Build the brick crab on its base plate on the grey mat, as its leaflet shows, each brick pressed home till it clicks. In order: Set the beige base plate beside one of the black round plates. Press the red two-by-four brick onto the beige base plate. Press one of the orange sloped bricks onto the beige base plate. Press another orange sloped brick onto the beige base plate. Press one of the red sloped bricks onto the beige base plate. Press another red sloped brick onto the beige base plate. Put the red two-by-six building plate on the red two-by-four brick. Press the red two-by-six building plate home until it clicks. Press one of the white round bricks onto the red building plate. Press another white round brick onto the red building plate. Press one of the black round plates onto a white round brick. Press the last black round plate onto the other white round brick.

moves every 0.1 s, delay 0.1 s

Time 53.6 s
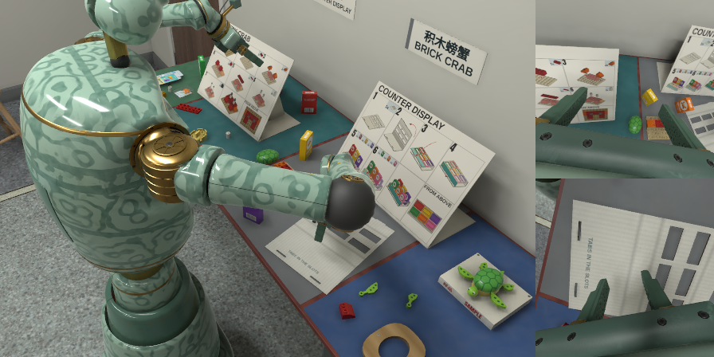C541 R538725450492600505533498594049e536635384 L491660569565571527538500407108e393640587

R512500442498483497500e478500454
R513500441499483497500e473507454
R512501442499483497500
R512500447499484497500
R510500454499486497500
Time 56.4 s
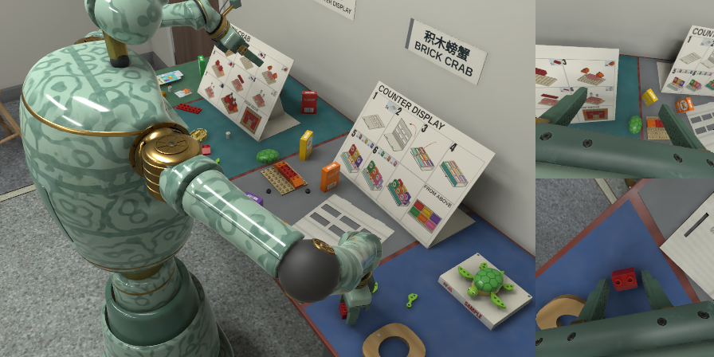C541 R550738401500600500485500599049e518638354 L491660569565571527538500407108e393640587

hold
R500499500500500500469
hold
R500498500
R500488500500501500500
R499477502500504500500
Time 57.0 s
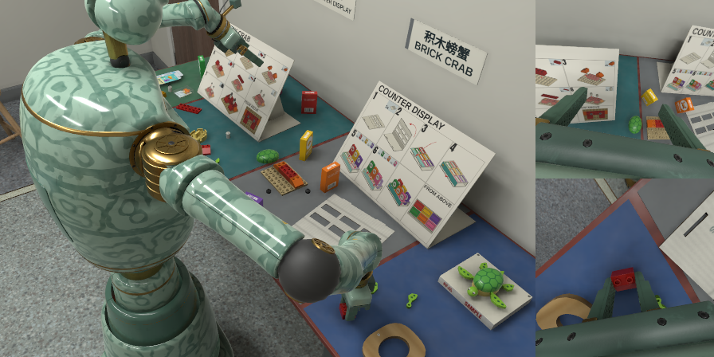C541 R550738401500600500484500599030e518638354 L491660569565571527538500407108e393640587

R496474512500512500500
R492476524500522500500
R490482535500527500500
R488490541500528500500
R487494543500529500500
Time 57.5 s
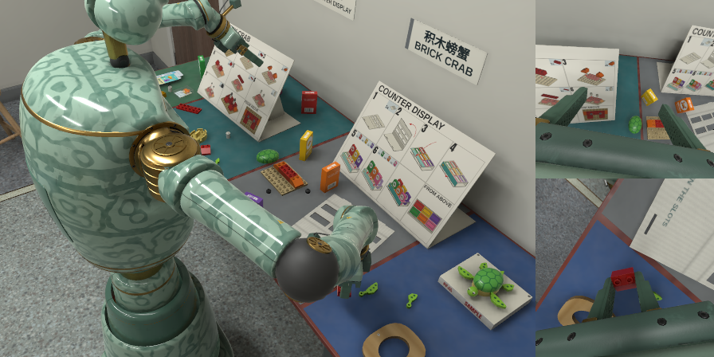C541 R547726411500600500514500599030e518636354 L491660569565571527538500407108e393640587

R487496543500530500500
R487498543500530500500
R487499543500530500500
R487499544500529500500
R487499544500529500500
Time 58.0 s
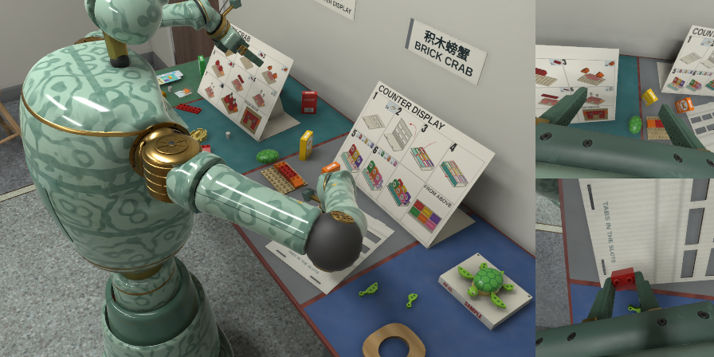C541 R540724435500600500565500576030e530639370 L491660569565571527538500407108e393640587

R487499543500530500500
R487499543501530500500
R488499543501529499500
R487499543500529499500
R487499544500530500500
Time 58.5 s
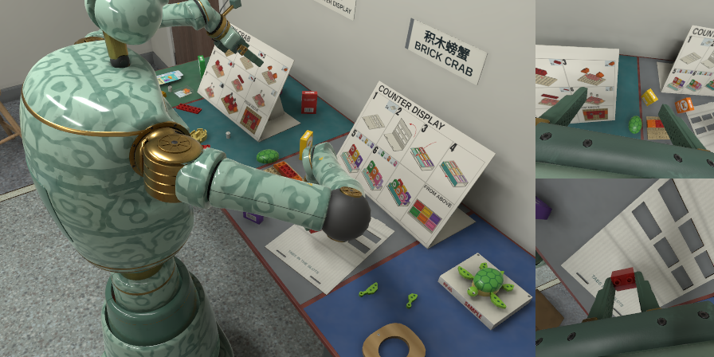C541 R532724459500600500595500530030e536645391 L491660569565571527538500407108e393640587

R488500544500530500500
R488499543500529499500
R487499543501529499500
R487500543501529499500
R487500543500529499500
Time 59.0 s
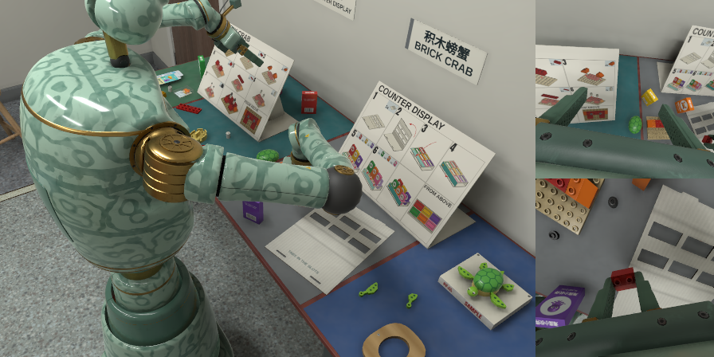C541 R525724483500600500597500474030e536652414 L491660569565571527538500407108e393640587

R487500544500529499500
R487502543501529500500
R489503540501527499500
R490505534501524499500
R493507524501518499500
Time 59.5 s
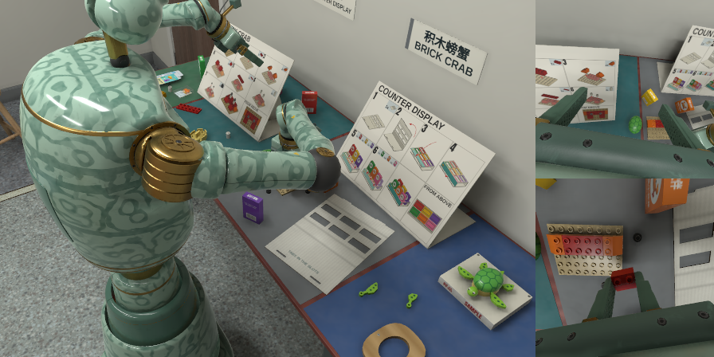C541 R517725507500600499569500428030e528658436 L491660569565571527538500407108e393640587

R496508513500512500500
R499505505500506500500
hold
hold
hold
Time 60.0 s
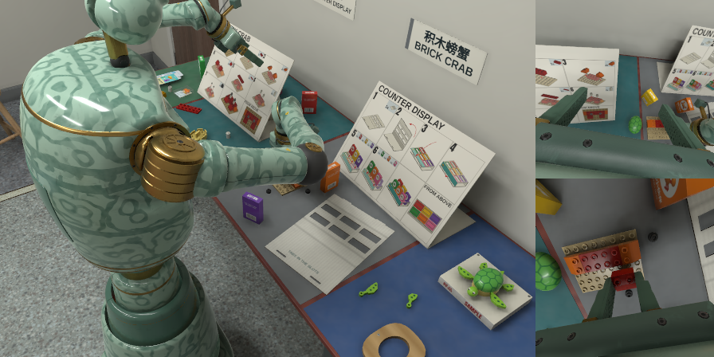C541 R515728514500600500553500415030e524661443 L491660569565571527538500407108e393640587

R499504499501500499500
R498508498502500499500
R499511498502500499500
R501511499
R501510500
